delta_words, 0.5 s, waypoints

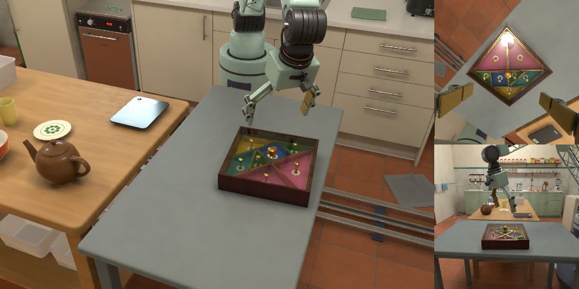R 188 672 1074, -9 96 28, -95 0 -31, 176. Camera 892, 0 59 81, 100 -1 0

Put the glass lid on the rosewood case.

done
